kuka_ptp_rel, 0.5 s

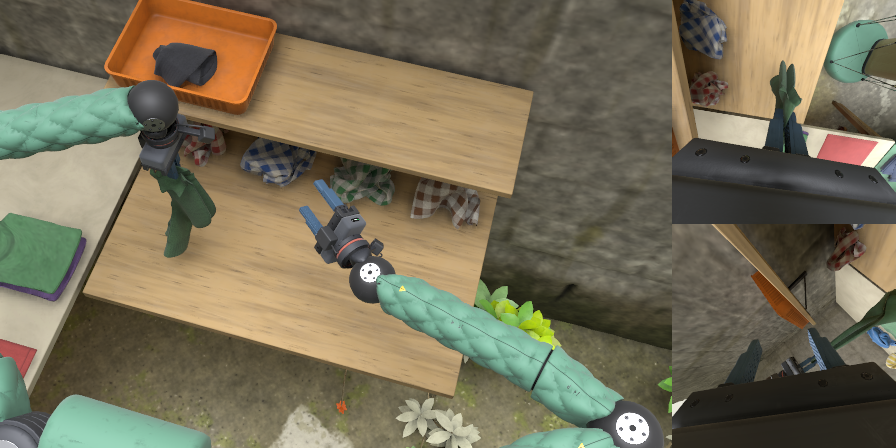R joints 100 60 -102 134 -9 -25 -140, 690 -72 379, 66 75 -3, -39 30 -87, 65. L joints 113 51 -93 115 110 -97 -26, 661 205 405, -1 0 -100, -100 3 1, 5. Torso joints 648. Base. Camera -19 -317 1705, 45 12 -89, 28 -96 1

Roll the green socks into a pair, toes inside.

R: PTP_REL {A1 7.35, A2 -1.12, A3 -8.66, A4 -0.41, A5 -26.57, A6 1.82, A7 -3.41}
L: PTP_REL {A1 -0.08, A2 0.02, A3 -0.04, A4 0.06, A5 -0.09, A6 0.08, A7 0.02}
L: GRIP(3.3)
SET_torso({t1 1.3})
